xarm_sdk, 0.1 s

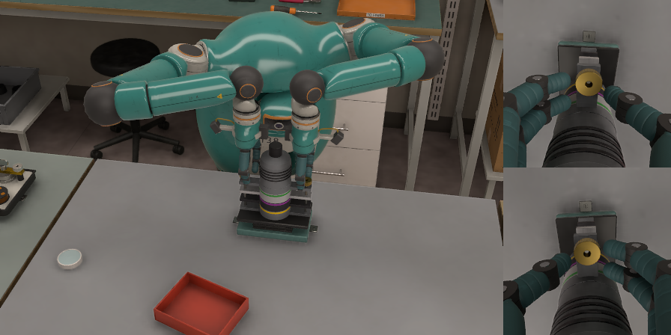R 356 -162 151, -1 0 -100, -89 45 1, 29, tips 0 -23 146, 12 23 147, -12 22 147. L 411 -50 151, -1 -1 -100, 89 -45 -1, 29, tips 0 24 145, 12 -23 146, -12 -22 147. Base. Camera 1516 -469 1051, -78 21 -59, 27 96 -2
right.set_servo_cartesian([356.0, -161.5, 150.6, 179.5, -0.1, -116.9])
right.set_gripper_position(192)
right.move_thumb(0.0, -23.1, 145.5)
right.move_index(11.5, 22.5, 146.8)
right.move_middle(-11.5, 22.5, 146.6)
left.set_servo_cartesian([411.2, -50.2, 151.0, -179.7, 0.8, 63.5])
left.set_gripper_position(198)
left.move_thumb(0.0, 23.8, 145.2)
left.move_index(11.5, -23.0, 146.5)
left.move_middle(-11.5, -22.4, 146.6)
base.move(0.0, 0.0, 0.0)

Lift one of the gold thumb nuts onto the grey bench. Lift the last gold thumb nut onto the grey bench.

right.set_servo_cartesian([355.9, -162.5, 150.6, 179.5, -0.1, -117.7])
right.set_gripper_position(179)
right.move_thumb(0.0, -20.6, 145.1)
right.move_index(11.5, 20.4, 146.2)
right.move_middle(-11.5, 20.3, 146.1)
left.set_servo_cartesian([412.4, -48.8, 150.9, -179.7, 0.8, 62.7])
left.set_gripper_position(167)
left.move_thumb(0.0, 20.8, 144.7)
left.move_index(11.5, -20.0, 146.0)
left.move_middle(-11.5, -19.9, 146.1)
base.move(0.1, -0.1, 0.0)
